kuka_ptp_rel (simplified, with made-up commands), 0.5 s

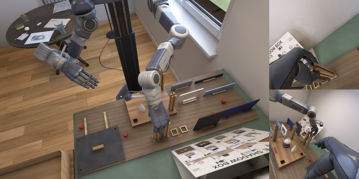R joints 78 47 -42 111 92 -94 -17, 411 -275 1156, 13 39 -91, 78 53 34, 96, tips 15 -12 123, 21 106 124, 4 106 125, -13 107 122, -28 104 102. L joints -6 82 -79 38 50 -64 49, 701 -37 1042, 0 0 -100, -100 0 0, 18, tips 15 -29 124, 24 -61 125, 6 -62 124, -10 -40 64, -21 -39 58. Torso joints 666. Base. Camera 953 -127 1708, -59 7 -80, 27 95 -12

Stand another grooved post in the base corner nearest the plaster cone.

R: PTP_REL {A1 0.08, A2 -0.17, A3 -0.07, A4 0.08, A5 -0.07, A6 -0.01, A7 -0.10}
L: PTP_REL {A1 0.92, A2 1.85, A3 0.21, A4 2.13, A5 0.83, A6 -2.06, A7 0.31}
L: GRIP(2.6)
L: SET_thumb({thumb_x 0.3, thumb_y -4.1, thumb_z -2.3})
L: SET_index({index_x -0.7, index_y 3.3, index_z -0.3})
L: SET_middle({middle_x -0.3, middle_y 3.0, middle_z -0.5})
L: SET_ring({ring_x 0.1, ring_y -0.4, ring_z -4.4})
L: SET_little({little_x 0.1, little_y -0.9, little_z -2.5})
SET_torso({t1 0.9})
